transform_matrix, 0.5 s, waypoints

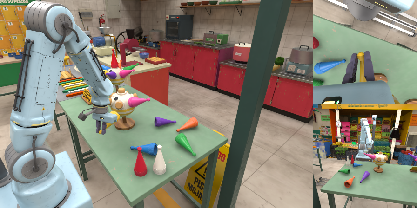R 322 121 947, -22 -8 -97, -51 86 4, 16. Camera 94 -589 1421, 55 71 -44, 79 -62 -1
matrix: -0.828 -0.515 -0.222 0.322 -0.510 0.856 -0.084 0.121 0.233 0.044 -0.971 0.947; gripper: 0.016

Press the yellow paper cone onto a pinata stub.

matrix: -0.846 0.041 -0.532 0.301 -0.048 0.987 0.152 0.254 0.531 0.154 -0.833 1.025; gripper: 0.000
